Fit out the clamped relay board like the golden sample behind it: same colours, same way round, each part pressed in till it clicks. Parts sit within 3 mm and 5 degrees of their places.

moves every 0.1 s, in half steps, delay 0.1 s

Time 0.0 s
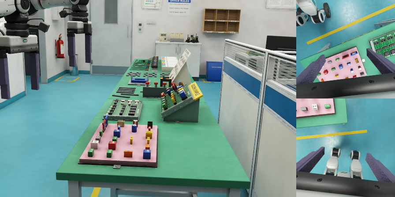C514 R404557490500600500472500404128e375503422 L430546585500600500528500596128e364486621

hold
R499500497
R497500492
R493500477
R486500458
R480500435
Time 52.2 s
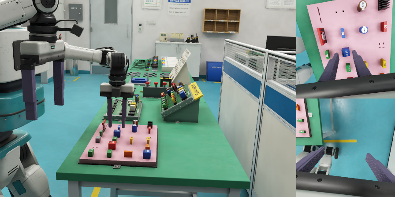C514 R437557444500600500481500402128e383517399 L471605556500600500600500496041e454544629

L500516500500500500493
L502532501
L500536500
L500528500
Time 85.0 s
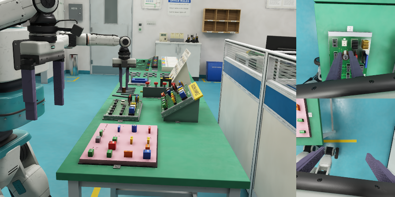C514 R437557444500600500481500402128e383517399 L468597694500600499600500504020e397526669

L497538517502516501500
L500532504502506501500
L500524500
L501514498
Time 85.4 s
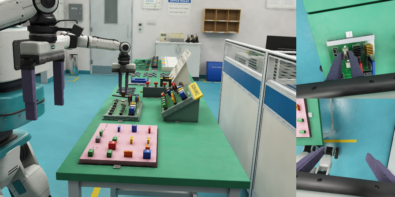C514 R437557444500600500481500402128e383517399 L467604696500600500600500496020e398527668

L501508498
hold
hold
L500500500
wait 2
L499502502
L499504502
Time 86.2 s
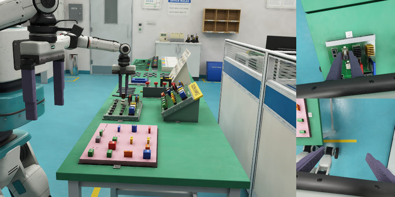C514 R437557444500600500481500402128e383517399 L467605696500600500600500496020e398527668

L499508502
L500512500
L500518500
L499526497
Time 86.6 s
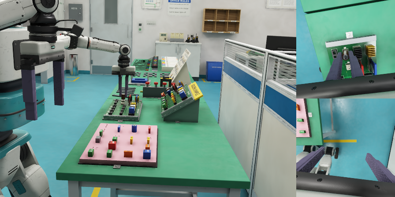C514 R437557444500600500481500402128e383517399 L467607696500600500600500496020e399527668

L498536499
L498544499
L498542499499500502500
hold
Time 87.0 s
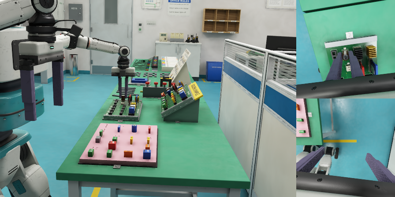C514 R437558443500600500481500402128e383517399 L467609696501600501600499496020e399527668

L500540500
hold
hold
L500526500
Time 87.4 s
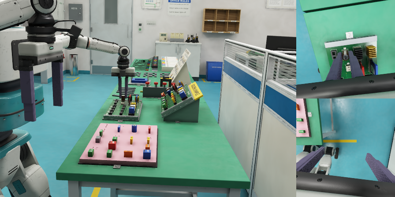C514 R437558443500600500481500402128e383517399 L467609696501600501600499497020e399527668

L500506500
L500498500
hold
hold
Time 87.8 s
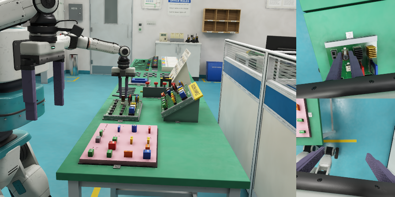C514 R437558444500600500481500402128e383517399 L467609696500600500600500497020e398527668

hold
L500498500500500500510
L500498500500500500508
hold
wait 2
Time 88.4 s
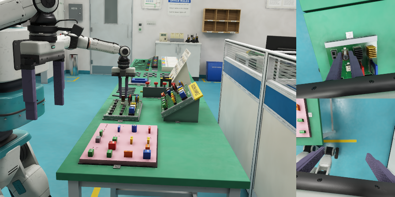C514 R437557444500600500481500402128e383517399 L467608696500600500600500496028e398527668

L500492500
L498482499
L500470496
L502460489
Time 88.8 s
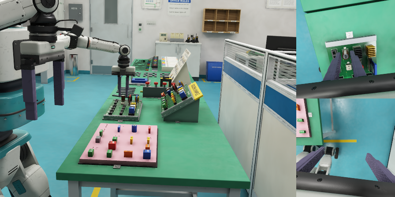C514 R437557444500600500481500402128e383517399 L467606696500600501600500496028e398526669

L505460468
L510466443500500500510
L516480414
L520492391
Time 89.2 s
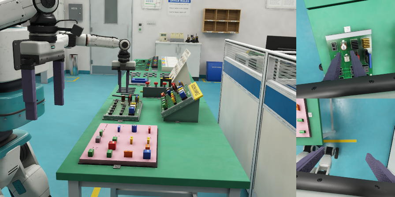C514 R437557444500600500481500402128e383517399 L468598689500600501600500496028e396525669

L522500376
L520502370
L521502369497500501500
L523500370
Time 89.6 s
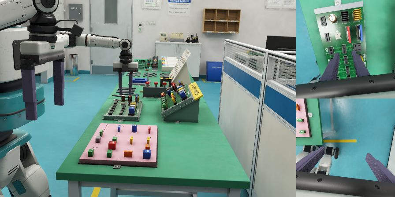C514 R437557444500600500481500402128e383517399 L473597663500600501600500496038e398526668

L523500370
L523500370
L521502369
L523500370e581534469
